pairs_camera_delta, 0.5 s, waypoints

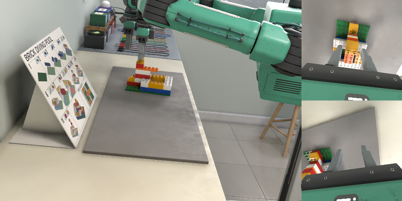R -104 -256 1651, -11 93 36, 10 -35 93, 46. L -39 -190 1485, -11 92 37, 10 -36 93, 46. Base. Camera 523, 10 -93 -37

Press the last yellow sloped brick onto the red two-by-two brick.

R: position x=+0 y=+0 z=+0 | L: position x=+37 y=-33 z=-84 | base forward=+0 left=+0 turn_left=+0.0
